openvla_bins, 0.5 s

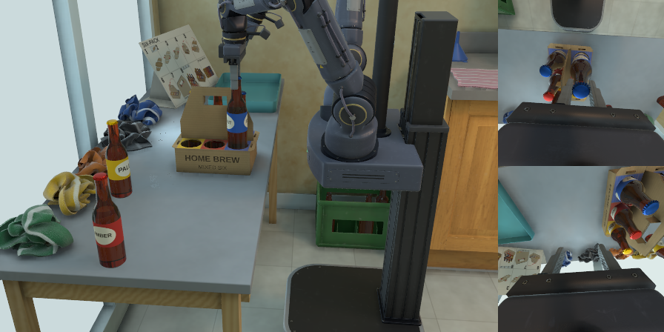R -32 -372 1740, -36 82 45, -14 42 -89, 65. L -39 -242 1532, 1 90 43, -14 43 -89, 29. Base. Camera 719, -1 -90 -43

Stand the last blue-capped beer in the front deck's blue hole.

128 128 128 128 128 128 151 128 173 150 129 128 127 0 128 128 128
